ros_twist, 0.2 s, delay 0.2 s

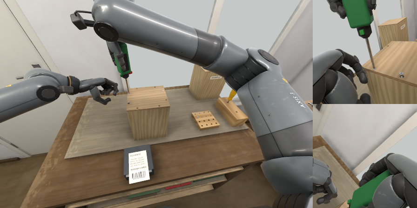R 561 69 393, 4 -2 -100, 95 31 4, 35, tips 10 21 122, 26 70 124, 6 74 124, -15 76 121. L 537 125 254, -2 -46 -89, -81 52 -25, 8, tips 17 -30 107, 25 -64 109, 6 -44 75, -13 -40 66. Base. Head -8 43. Camera 129 -11 574, 73 -10 -68, -14 -99 0

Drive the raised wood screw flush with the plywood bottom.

right_twist: {linear: {x: -0.019, y: -0.001, z: 0.140}, angular: {x: 0.00, y: 0.00, z: 0.00}}
right_gripper: {position: 0.020}
right_thumb: {thumb_x: 0.000, thumb_y: 0.000, thumb_z: 0.000}
right_index: {index_x: 0.000, index_y: 0.000, index_z: 0.000}
right_middle: {middle_x: 0.000, middle_y: 0.000, middle_z: 0.000}
right_ring: {ring_x: 0.000, ring_y: 0.000, ring_z: 0.000}
left_twist: {linear: {x: 0.000, y: 0.000, z: 0.000}, angular: {x: 0.00, y: 0.00, z: 0.00}}
left_gripper: {position: 0.008}
left_thumb: {thumb_x: 0.000, thumb_y: 0.000, thumb_z: 0.000}
left_index: {index_x: 0.000, index_y: 0.000, index_z: 0.000}
left_middle: {middle_x: 0.000, middle_y: 0.000, middle_z: 0.000}
left_ring: {ring_x: 0.000, ring_y: 0.000, ring_z: 0.000}
cmd_vel: {linear: {x: 0.000, y: 0.000}, angular: {z: 0.00}}
head: {pan: 0.00, tilt: 0.00}
